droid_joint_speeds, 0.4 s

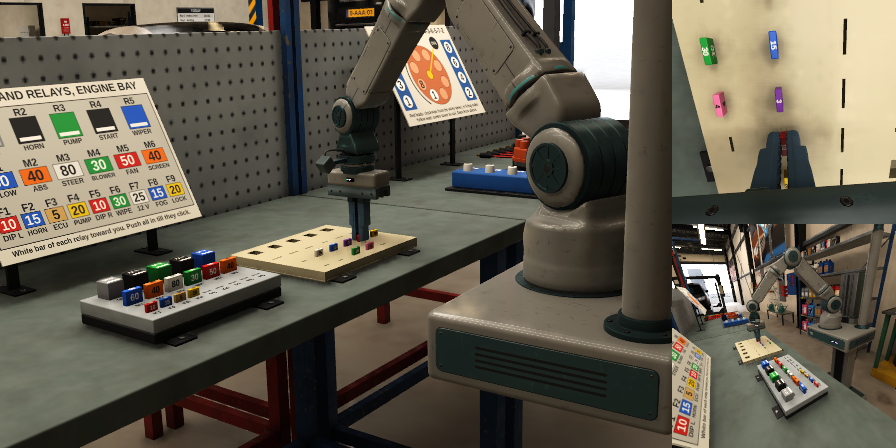R joints 22 38 3 101 -3 41 -106, 548 -177 886, -1 0 -100, 100 -2 -1, 5. Torso joints 524. Base. Camera -342 1062 1247, 59 -78 -22, -80 -60 -4

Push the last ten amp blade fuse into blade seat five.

[0.01, -0.06, 0.01, -0.01, 0.00, 0.06, 0.00, 0.98, 0.000, 0.000, 0.000, 0.000]
